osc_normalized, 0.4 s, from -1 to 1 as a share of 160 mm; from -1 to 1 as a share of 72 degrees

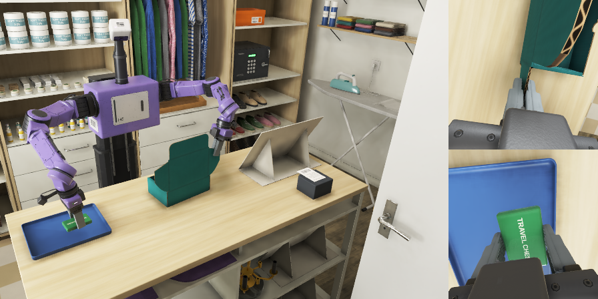R 582 -467 70, 0 12 -99, 100 1 0, 57. L 622 150 186, -3 -30 -95, -100 -2 4, 7. Base. Camera 1768 -795 923, -68 59 -44, 64 77 4

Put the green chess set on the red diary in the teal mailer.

[-0.019, 0.107, 0.269, -0.003, 0.001, -0.106, 0.08, 0.000, 0.000, 0.000, 0.000, 0.000, 0.000, 0.90, 0.000, 0.000, 0.000]
